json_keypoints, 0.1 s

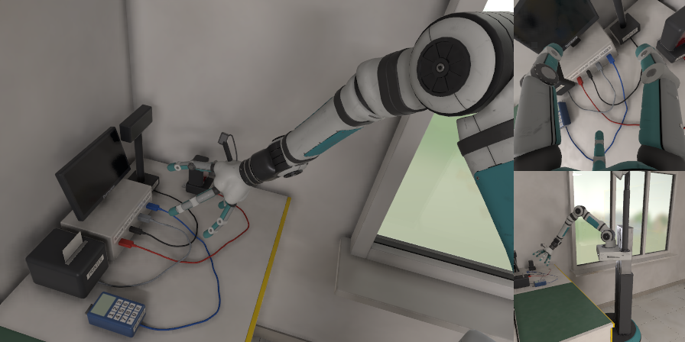R 732 -131 166, 66 31 -68, -62 -27 -73, 158, tips 0 -90 147, 86 -28 147, 53 73 147, -53 73 146, -86 -28 146. Base. Camera 267 346 762, 44 -67 -60, -77 -62 13
{"arm": {"points": [652.1, -168.5, 247.4, 787.0, -106.4, 231.1, 676.3, -155.3, 100.5], "thumb": [0.0, -90.3, 146.7], "index": [85.5, -27.7, 146.6], "middle": [52.8, 72.8, 146.6], "ring": [-52.9, 72.6, 146.5], "little": [-85.6, -28.0, 146.5]}, "base": [0.0, 0.0, 0.000]}

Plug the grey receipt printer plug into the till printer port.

{"done": true}
